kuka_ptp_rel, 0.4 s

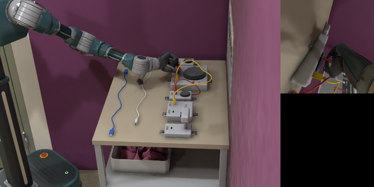R joints 49 -1 88 80 27 -66 -166, 580 -566 868, 58 -74 -35, 79 61 3, 0, tips 17 36 106, 19 56 107, 7 45 63, -10 43 56, -22 42 51. Torso joints 718. Base. Camera -859 -1865 1981, 56 63 -54, 72 -70 -6

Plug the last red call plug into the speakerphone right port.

PTP_REL {A1 -1.66, A2 0.18, A3 -2.43, A4 0.75, A5 -0.62, A6 -0.92, A7 5.24}
SET_thumb({thumb_x 0.2, thumb_y -1.5, thumb_z -0.3})
SET_index({index_x -0.9, index_y 1.0, index_z 1.0})
